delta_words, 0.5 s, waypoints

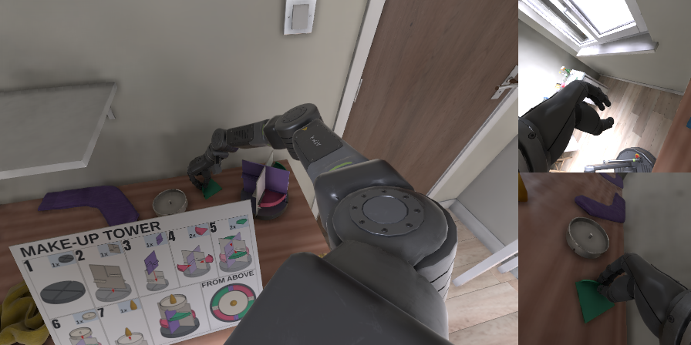R -204 656 577, 0 100 0, -100 0 1, 0, tips 15 40 124, 23 52 125, 6 52 126, -10 40 60, -21 40 55. L -625 222 -94, 9 99 -9, 34 5 94, 21, tips 15 -29 125, 24 -65 125, 6 -65 125, -10 -40 66, -21 -39 59. Base. Head -52 45. Camera 675, 0 71 70, 100 -1 0

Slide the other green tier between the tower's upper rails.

R right 28 up 49 near 27 ccw 6t502514495i499494498m499492496r500501496l500501498 L right 0 open 1t500500500i500499500m500499501r500500500l500500500 B500500500
